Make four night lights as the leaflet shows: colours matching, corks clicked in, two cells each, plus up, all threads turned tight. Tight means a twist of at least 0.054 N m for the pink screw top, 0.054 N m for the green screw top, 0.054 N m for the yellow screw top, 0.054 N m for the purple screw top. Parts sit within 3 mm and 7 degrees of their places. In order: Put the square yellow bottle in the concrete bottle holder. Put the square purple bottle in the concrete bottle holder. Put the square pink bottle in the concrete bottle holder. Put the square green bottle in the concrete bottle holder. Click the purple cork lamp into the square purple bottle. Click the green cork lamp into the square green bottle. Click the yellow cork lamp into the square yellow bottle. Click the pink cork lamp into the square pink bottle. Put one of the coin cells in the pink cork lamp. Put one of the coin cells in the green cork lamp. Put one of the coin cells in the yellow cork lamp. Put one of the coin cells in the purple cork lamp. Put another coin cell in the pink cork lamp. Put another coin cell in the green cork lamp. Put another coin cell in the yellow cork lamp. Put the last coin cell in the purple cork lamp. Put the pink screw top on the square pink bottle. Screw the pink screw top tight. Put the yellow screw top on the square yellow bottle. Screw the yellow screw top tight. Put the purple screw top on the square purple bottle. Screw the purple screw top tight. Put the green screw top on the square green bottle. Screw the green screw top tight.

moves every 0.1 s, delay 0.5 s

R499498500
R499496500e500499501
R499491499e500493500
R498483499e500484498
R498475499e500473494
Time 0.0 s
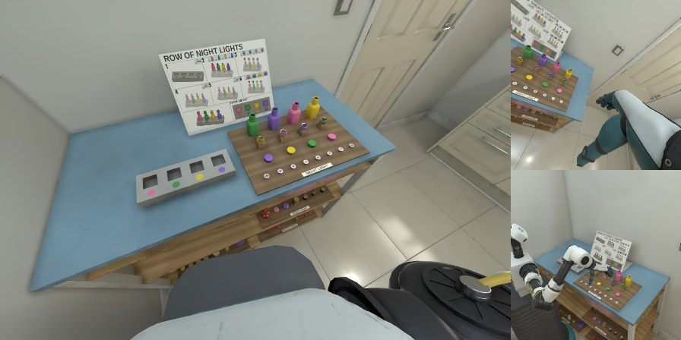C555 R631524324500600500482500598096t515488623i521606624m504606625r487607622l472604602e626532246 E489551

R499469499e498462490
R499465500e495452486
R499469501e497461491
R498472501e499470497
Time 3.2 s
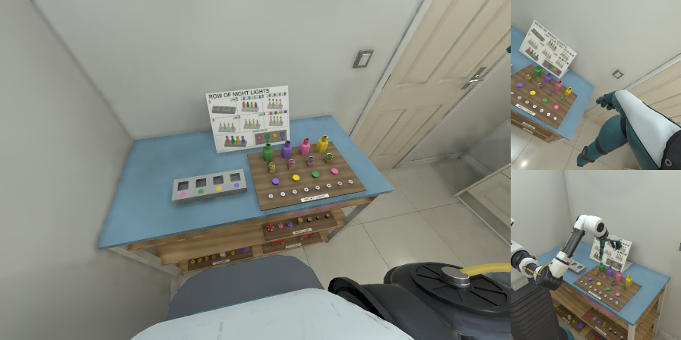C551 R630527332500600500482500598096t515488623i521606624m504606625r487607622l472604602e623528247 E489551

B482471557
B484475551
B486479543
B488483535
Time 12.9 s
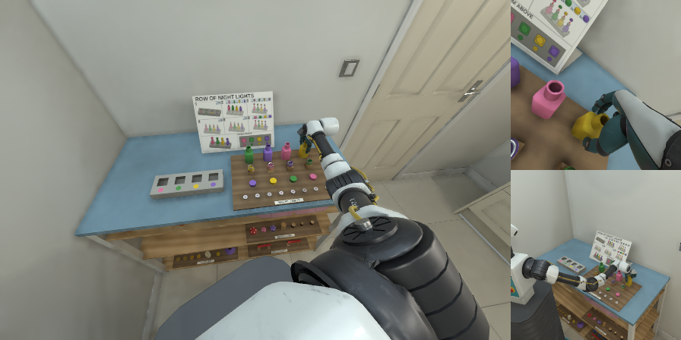C550 R568653421500600499487501599048t515515624i524578625m506578625r490540566l479539560e566601317 E468549

Rt502527492i499485497m500485496r500500497
R499498498r500500497l500500498
Rr500500497l500500498
Rr500500497l500500498
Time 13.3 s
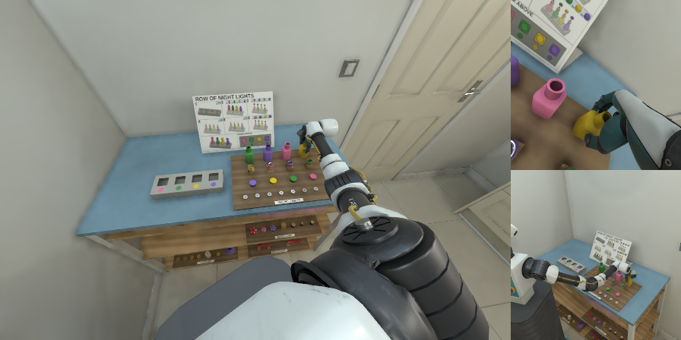C549 R568654422500600500487500599039t515520624i524574625m506574625r490540564l479539558e566601318 E468549

R499495498
R499489498m499486496r500501497l500501498
R498477497
R496463494
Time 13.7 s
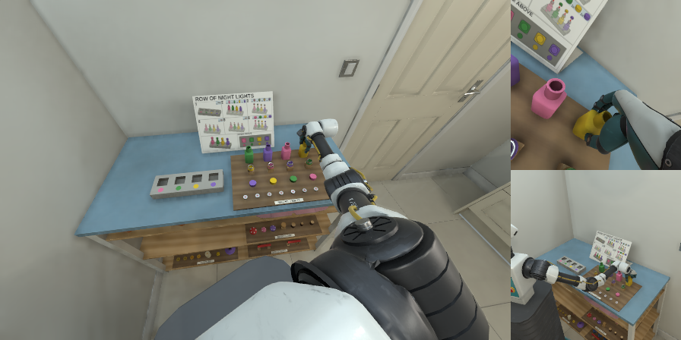C549 R568654421500600500487500599038t515521624i524574625m507574625r490540561l479540555e566601318 E468549

R490455487t503527492r499501499l500501499
R481455478501501500500
R472465469500502500500
R466477462500502500500r500502499
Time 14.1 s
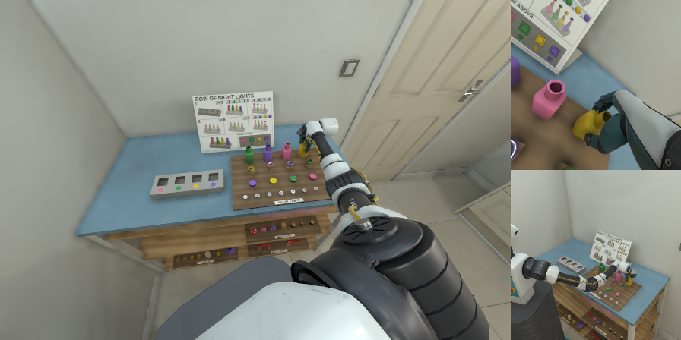C550 R567652421500600499487501599038t515521624i524574625m507574625r490541558l479540553e566601317 E468549

R461488461499502500500
R457496461499502500500
R453500466499503501500
R450502471
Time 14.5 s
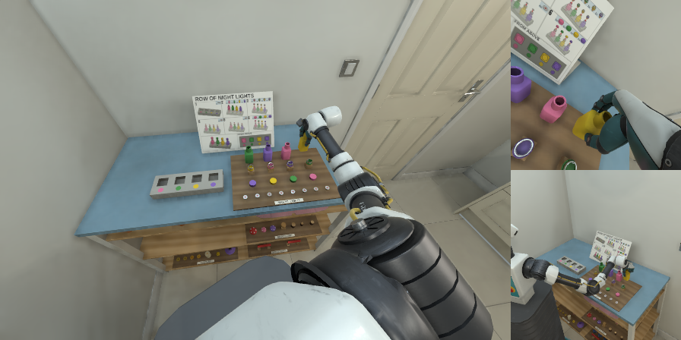C550 R562637416500600501488499599038t516521624i524574625m506574625r490542556l478542551e574600313 E468549

R448501478500503500500
R445502482500503500500
R446501488500503500500
R448501492499502500500
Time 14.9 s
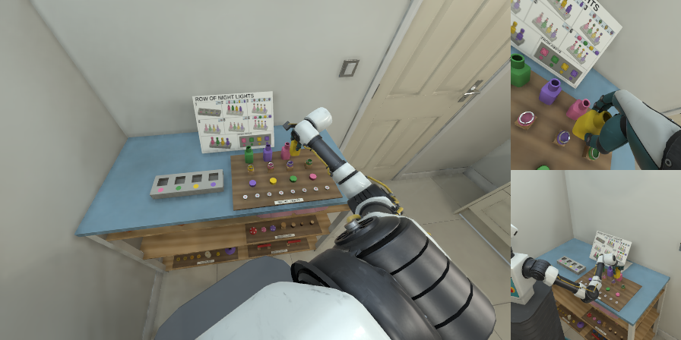C549 R547633402500600500490500600038t516521624i524574625m506574625r490543556l478542551e581603306 E468549

R457500496499502500500
R469500497
R483499498
hold
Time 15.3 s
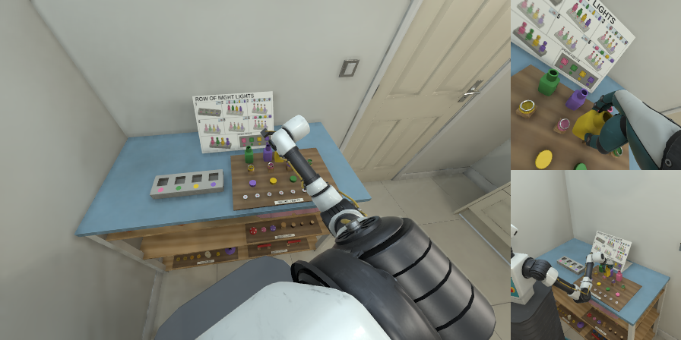C549 R528634393500600501495499600038t516521624i524574625m506574625r490543556l478542551e564616302 E468549

R499498499
hold
hold
B500500501
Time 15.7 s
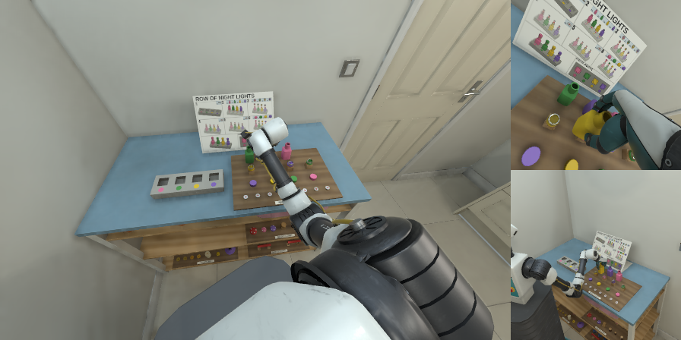C549 R514635392500600500497500600038t516521624i524574625m506574625r490543556l478542551e543622301 E468549

B500500511
B500500528
B500500546
B500500555
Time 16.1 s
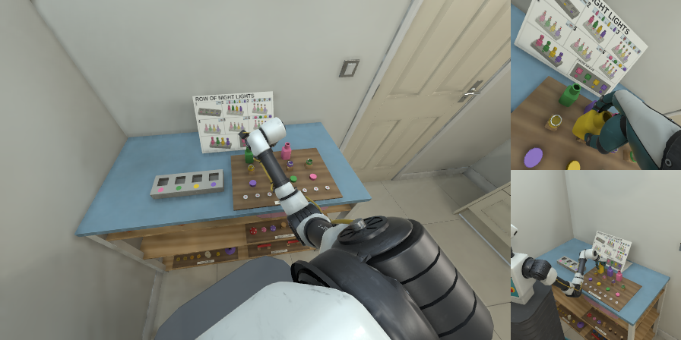C549 R512635392500600500497500600038t516521624i524574625m506574625r490543556l478542551e540622301 E468549

B500500557
B500500548
B500500532
hold
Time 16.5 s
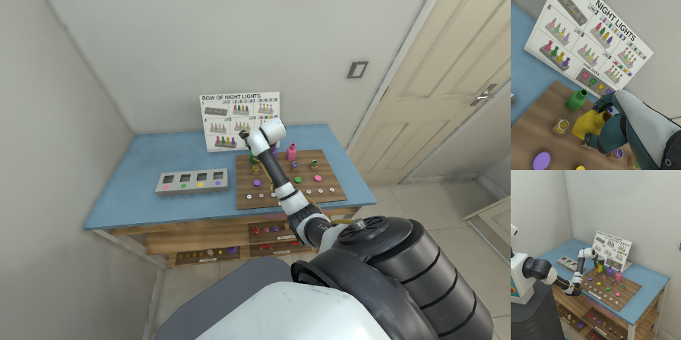C549 R512635392499600500497500600038t516521624i524574625m506574625r490543556l478542551e541622301 E468549

hold
hold
hold
hold
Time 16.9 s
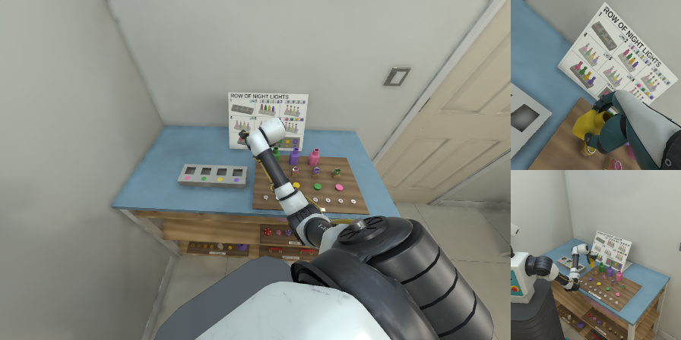C550 R512635392500600499497501600038t516521624i524574625m506574625r490543556l478542551e541622300 E468549

hold
R493498498
R484499496500501500500
R468501494500502500500
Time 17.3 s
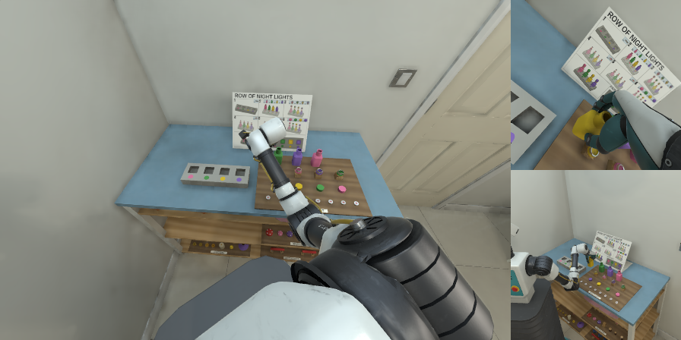C549 R512635392500600500497500600038t516521624i524574625m506574625r490543556l478542551e540622301 E468549

R456502493
R445502492501503500500
R441503492501504499500
R440503491500504499500
R442504491500504500500
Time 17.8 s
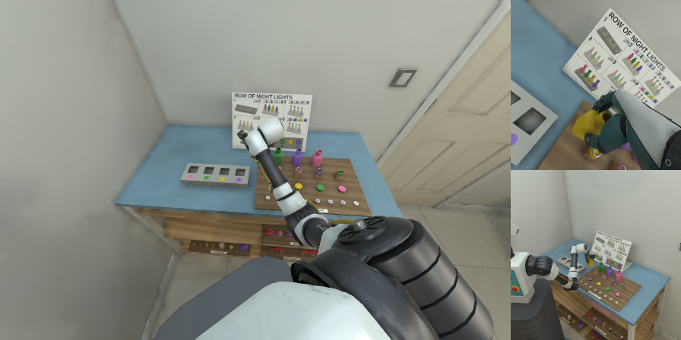C549 R509635392499600499497501600038t516521624i524574625m506574625r490543556l478542551e537623301 E468549

R445505492500504500500
R450507492500503500500
R466509495501502500500
R482511496
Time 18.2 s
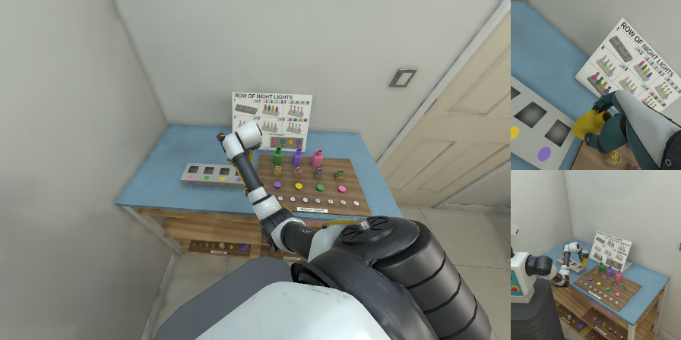C549 R490637389500600500501500600038t516521624i524574625m506574625r490543556l478542551e517622297 E468549

R495508498
hold
hold
hold
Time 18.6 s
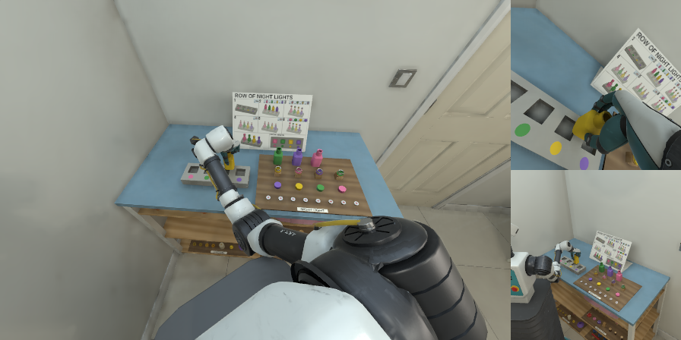C549 R469640386500600499506501600038t516521624i524574625m506574625r490543556l478542551e500616293 E468549

Rt501527492i498486497
hold
hold
hold
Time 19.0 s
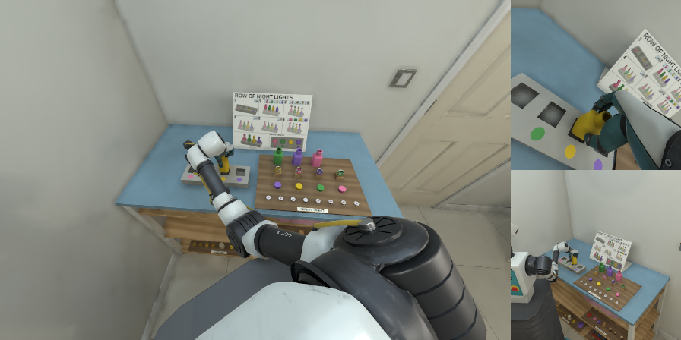C549 R465644386500600500507500600038t516521624i524574625m506574625r490543556l478542551e498615292 E468549

hold
R501498498
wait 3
R499501498
R499506498
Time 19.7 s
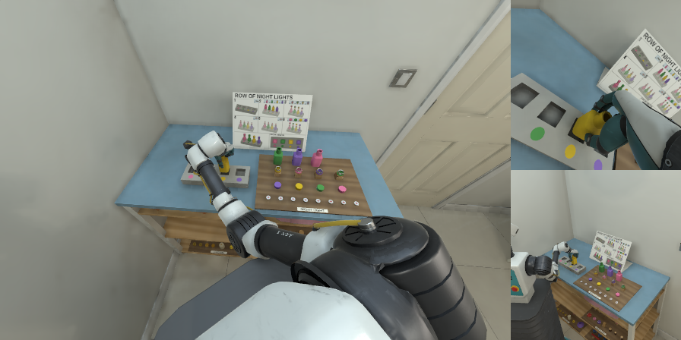C549 R465643386500600500507500600038t515521624i524574625m506574625r490543556l478542551e498615292 E468549

R499511497
R500513498
R500512498
R500510499
R500506499
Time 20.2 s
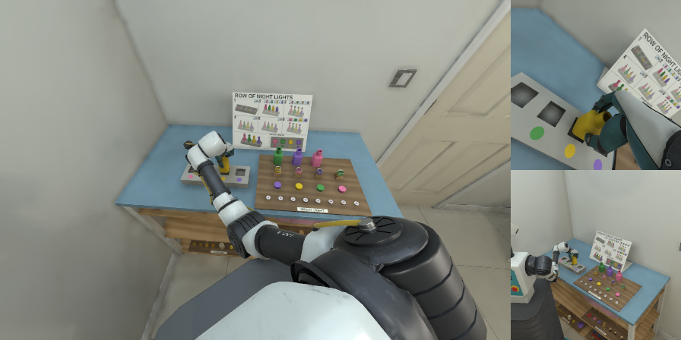C549 R465644386500600500507500600038t515521624i524574625m506574625r490543556l478542551e498616292 E468549

hold
hold
hold
R500497499t501514497i499493499m500493498
